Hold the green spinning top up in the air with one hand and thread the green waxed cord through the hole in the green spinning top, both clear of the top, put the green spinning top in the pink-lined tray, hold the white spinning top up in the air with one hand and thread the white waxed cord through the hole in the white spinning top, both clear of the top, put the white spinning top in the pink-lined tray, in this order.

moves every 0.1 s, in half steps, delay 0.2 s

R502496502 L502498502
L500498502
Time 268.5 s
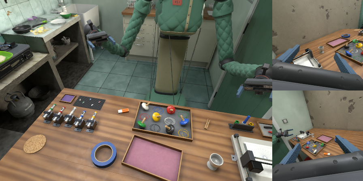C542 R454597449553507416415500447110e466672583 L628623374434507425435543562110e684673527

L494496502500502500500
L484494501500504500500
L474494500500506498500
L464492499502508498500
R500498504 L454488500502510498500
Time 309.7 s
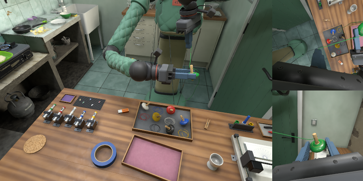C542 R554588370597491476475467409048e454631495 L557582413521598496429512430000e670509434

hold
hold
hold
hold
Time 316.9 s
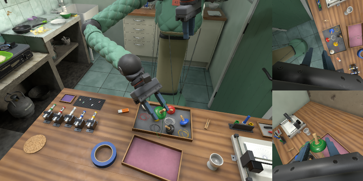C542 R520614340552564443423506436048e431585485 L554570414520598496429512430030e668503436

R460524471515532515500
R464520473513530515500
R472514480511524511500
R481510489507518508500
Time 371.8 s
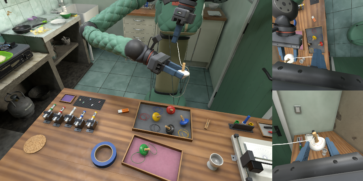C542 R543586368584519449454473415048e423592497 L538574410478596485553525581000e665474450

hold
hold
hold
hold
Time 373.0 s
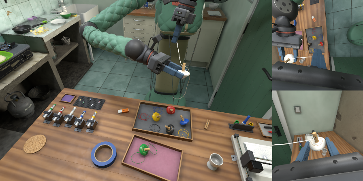C542 R543586367584519449454473415048e423592497 L538574410478596485553525581000e665474450

hold
hold
hold
hold
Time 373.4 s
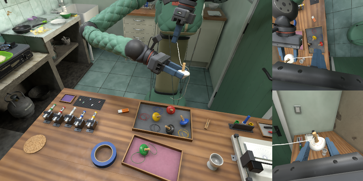C542 R543586367584519449454473415048e423592497 L538574410478596485553525581000e665474450

hold
hold
hold
hold
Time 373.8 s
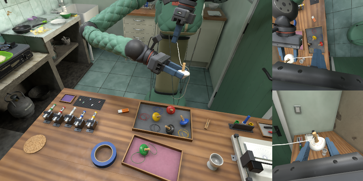C542 R543586367584519449454473415048e423592497 L538574410478596485553525581000e665474450

hold
hold
hold
hold
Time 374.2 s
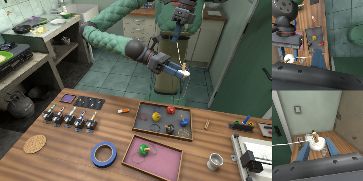C542 R543586367584519449454473415048e423592497 L538574410478596485553525581000e665474450

hold
hold
hold
L504496502500500500530
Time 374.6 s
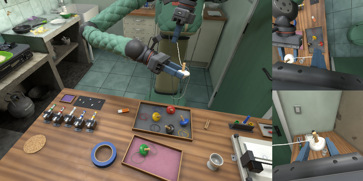C542 R543586367584519449454473415048e423592497 L538574410478596485553525581000e665474450

hold
hold
hold
hold
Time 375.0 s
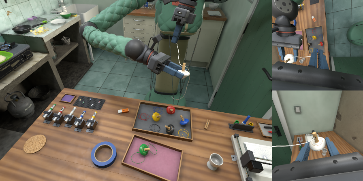C542 R543586367584519449454473415048e423592497 L538574410478596485553525581027e665474450

hold
L502494504
L504484506
R502498502 L509470507
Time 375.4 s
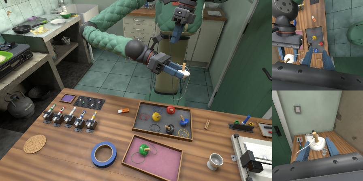C542 R543586367584519449454473415048e423592497 L538574410478596485553525581030e665474450

R500504494506504504500 L515452509e507494508
R497512484515510507500 L517446511
R494520474523516508500 L515452511
R489530467529520510500 L511468507
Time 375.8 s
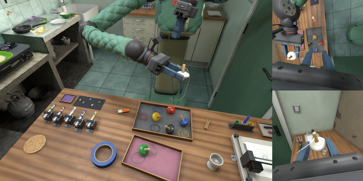C542 R542588366582523448452477415048e422589496 L540566411478596485553525581030e668470454

R489532463531522512500 L504486504
R485532461531524512500e517428459
R485532463531526512500e523438458
R485532467529526512500
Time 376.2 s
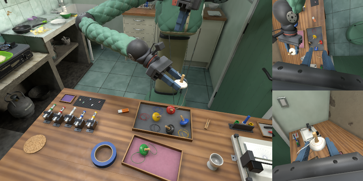C542 R539595358571540443441491420048e423573490 L541562412478596485553525581030e669469455

R487532467527528512500
R488530469527530510500
R485530467525530510500 L504496504
R485532467525530510500
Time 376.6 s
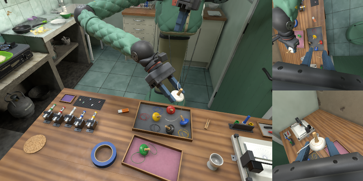C542 R536603350556557440426501432048e427564483 L541562412478596485553525581030e669469455

R487530465523532510500
R487530467523532510500
R485528467521532510500
R485530467521534510500
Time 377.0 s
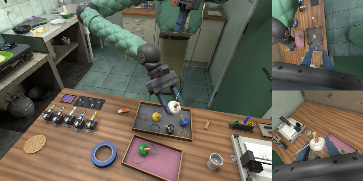C542 R532610342539570440413506451048e434560476 L541562412478596485553525581030e669469455

R485530467519534511500
R485528467517536511500
R484528469515536513500
R486526471513534511500
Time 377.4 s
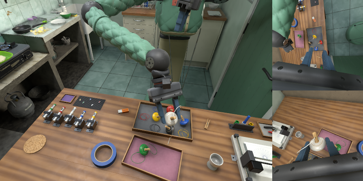C542 R528617334519581444403505475048e444558468 L541562412478596485553525581030e669469455

R490520477511526509500e563502463
R493514487507518508500e550502472
hold
hold
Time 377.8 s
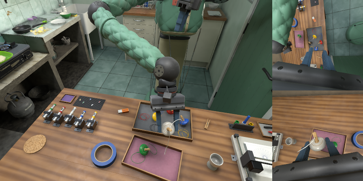C542 R526622329504585448400501493048e452557463 L541562412478596485553525581030e669469455

R500494502500500500500
hold
R502498502
hold
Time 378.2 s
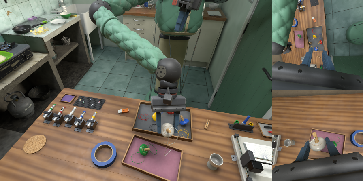C542 R525622329502586449400500495048e454556462 L541562412478596485553525581030e669468455

hold
hold
R500498502
hold
